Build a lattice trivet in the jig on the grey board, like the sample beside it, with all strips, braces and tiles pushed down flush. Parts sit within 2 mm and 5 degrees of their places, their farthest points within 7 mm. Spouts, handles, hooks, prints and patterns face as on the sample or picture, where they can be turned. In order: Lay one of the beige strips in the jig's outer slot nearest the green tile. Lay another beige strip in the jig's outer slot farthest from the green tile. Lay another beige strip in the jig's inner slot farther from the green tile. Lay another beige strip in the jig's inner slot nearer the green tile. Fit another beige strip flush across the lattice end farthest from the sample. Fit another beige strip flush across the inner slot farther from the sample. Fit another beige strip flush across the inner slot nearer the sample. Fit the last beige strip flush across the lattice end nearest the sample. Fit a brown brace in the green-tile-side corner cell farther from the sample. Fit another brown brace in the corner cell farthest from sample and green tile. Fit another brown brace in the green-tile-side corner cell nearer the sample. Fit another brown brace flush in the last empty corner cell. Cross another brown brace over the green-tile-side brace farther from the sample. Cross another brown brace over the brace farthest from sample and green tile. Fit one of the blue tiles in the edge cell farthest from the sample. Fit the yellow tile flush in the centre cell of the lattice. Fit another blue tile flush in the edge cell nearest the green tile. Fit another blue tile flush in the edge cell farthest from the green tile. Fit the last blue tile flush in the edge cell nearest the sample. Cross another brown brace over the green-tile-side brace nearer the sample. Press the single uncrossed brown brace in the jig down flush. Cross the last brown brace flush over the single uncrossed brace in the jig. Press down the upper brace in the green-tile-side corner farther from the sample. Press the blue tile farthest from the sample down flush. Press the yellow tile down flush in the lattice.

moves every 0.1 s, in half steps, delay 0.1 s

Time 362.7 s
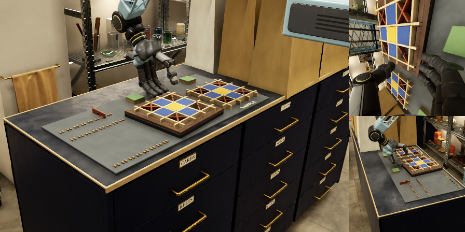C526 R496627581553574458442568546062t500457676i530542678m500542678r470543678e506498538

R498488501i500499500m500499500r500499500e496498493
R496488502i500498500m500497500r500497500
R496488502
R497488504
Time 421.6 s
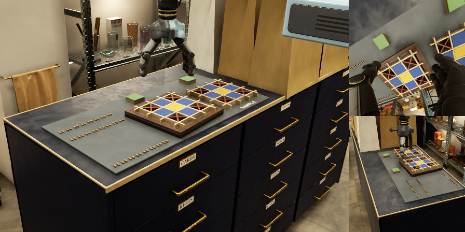C526 R496611576500600500596500529136t500419676i530578678m500578678r470578678e512444516

hold
hold
hold
hold
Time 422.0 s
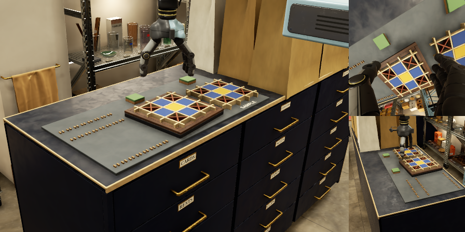C526 R496611576500600500596500529136t500419676i530578678m500578678r470578678e512444516

hold
hold
hold
hold
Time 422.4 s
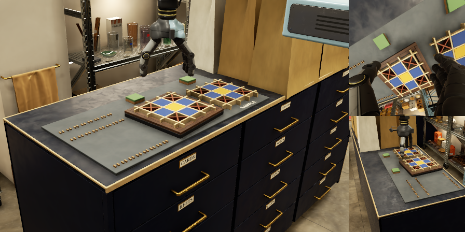C526 R496611576500600500596500529136t500419676i530578678m500578678r470578678e512444516

done
